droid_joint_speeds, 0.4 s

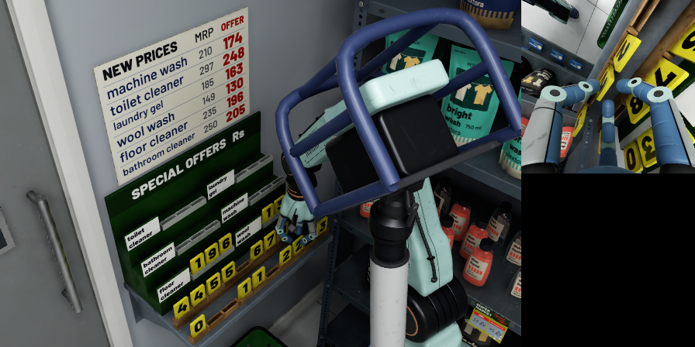R joints 14 13 122 4 37 -17, 368 -98 929, 0 0 -100, 100 -1 0, 26, tips 0 -21 146, 18 11 147, -18 11 147. Torso joints 257. Base. Camera -254 697 1954, 54 -56 -63, -73 -69 0

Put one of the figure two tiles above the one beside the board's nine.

[0.00, 0.05, 0.01, 0.01, -0.06, 0.00, 0.93, 0.000, 0.019, 0.001, -0.020, -0.012, -0.001, 0.019, -0.011, 0.000, 0.000, 0.000, 0.000, 0.000]
